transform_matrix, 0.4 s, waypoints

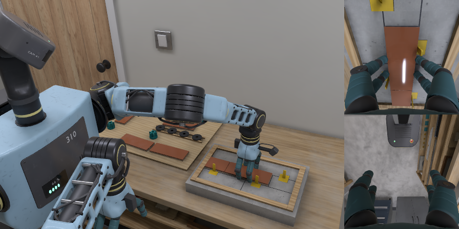R 284 -21 211, 0 0 -100, 0 100 0, 112, tips 19 -66 131, 19 66 131, -19 66 131, -19 -66 131. L 438 463 56, -1 2 -100, -1 -100 -2, 53, tips 19 34 130, 19 -35 131, -19 -35 131, -19 35 131. Base. Camera 676 -406 832, -44 73 -52, 88 47 -7
right matrix: -1.000 -0.001 -0.002 0.284 -0.001 1.000 -0.001 -0.021 0.002 -0.001 -1.000 0.211; gripper: 0.112; thumb: 0.019 -0.066 0.131; index: 0.019 0.066 0.131; middle: -0.019 0.066 0.131; ring: -0.019 -0.066 0.131
left matrix: 1.000 -0.007 -0.010 0.438 -0.007 -1.000 0.024 0.463 -0.011 -0.024 -1.000 0.056; gripper: 0.053; thumb: 0.019 0.034 0.130; index: 0.019 -0.035 0.131; middle: -0.019 -0.035 0.131; ring: -0.019 0.035 0.131
base: 0.000 0.000 0.000

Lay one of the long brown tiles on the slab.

right matrix: -1.000 -0.001 -0.002 0.284 0.000 1.000 -0.002 -0.021 0.002 -0.002 -1.000 0.212
left matrix: 1.000 0.000 -0.009 0.438 0.000 -1.000 0.023 0.463 -0.009 -0.023 -1.000 0.057; gripper: 0.068; thumb: 0.019 0.042 0.130; index: 0.019 -0.042 0.131; middle: -0.019 -0.042 0.131; ring: -0.019 0.042 0.131
base: 0.000 0.000 -0.001
